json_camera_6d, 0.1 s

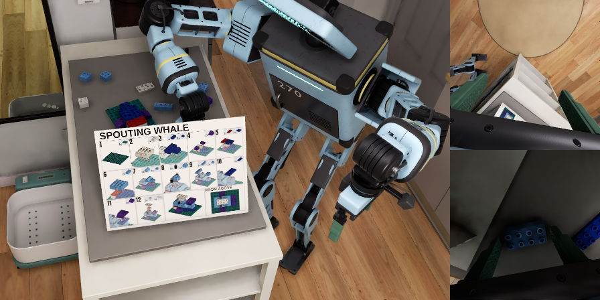R -105 2 1674, -6 66 75, -82 -46 34, 75. L 274 152 1120, -6 67 74, -70 50 -51, 110. Base. Camera 1296, 6 -67 -74
{"right": {"position": [-0.105, 0.002, 1.674], "rotation": [-0.566, 0.593, -0.573, -0.822, -0.459, 0.337], "gripper": 0.075}, "left": {"position": [0.274, 0.152, 1.120], "rotation": [0.709, 0.552, -0.438, -0.702, 0.500, -0.507], "gripper": 0.110}, "base": [0.000, 0.000, 0.000]}

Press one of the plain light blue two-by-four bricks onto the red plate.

{"right": {"position": [-0.105, 0.009, 1.683], "rotation": [-0.567, 0.594, -0.571, -0.821, -0.460, 0.337], "gripper": 0.075}, "left": {"position": [0.274, 0.152, 1.120], "rotation": [0.709, 0.552, -0.438, -0.702, 0.500, -0.507], "gripper": 0.110}, "base": [0.000, 0.000, 0.000]}
